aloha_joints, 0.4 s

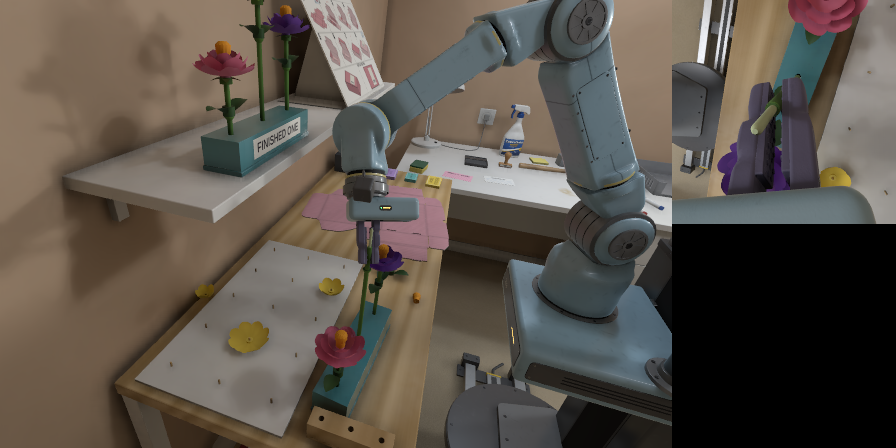R joints -18 28 10 99 18 68 53, 473 317 231, -23 52 -82, 91 41 0, 6. Torso joints 481. Base. Camera 390 753 535, 25 -83 -50, -95 -32 6
[-0.316, 0.485, 0.175, 1.720, 0.310, 1.184, 0.933, 0.08, 0.481, 0.000, 0.000, 0.000]

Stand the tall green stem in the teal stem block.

[-0.317, 0.500, 0.175, 1.727, 0.321, 1.163, 0.927, 0.04, 0.481, 0.000, 0.000, 0.000]
